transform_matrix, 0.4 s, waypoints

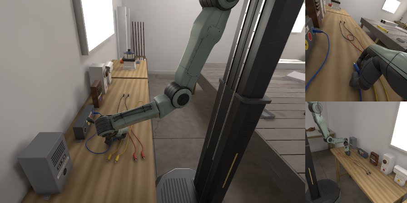R 509 -18 1, 27 -20 -94, -58 -81 1, 18, tips 22 30 128, 23 83 131, 8 53 89, -14 49 80. Base. Camera 350 669 627, -6 -87 -49, -100 5 4
matrix: 0.766 -0.583 0.271 0.509 -0.547 -0.812 -0.201 -0.018 0.337 0.006 -0.941 0.001; gripper: 0.018; thumb: 0.022 0.030 0.128; index: 0.023 0.083 0.131; middle: 0.008 0.053 0.089; ring: -0.014 0.049 0.080
base: 0.000 0.000 0.000

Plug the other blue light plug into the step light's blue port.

matrix: 0.765 -0.582 0.276 0.509 -0.546 -0.813 -0.200 -0.017 0.341 0.002 -0.940 -0.005; index: 0.023 0.083 0.130; middle: 0.008 0.052 0.089
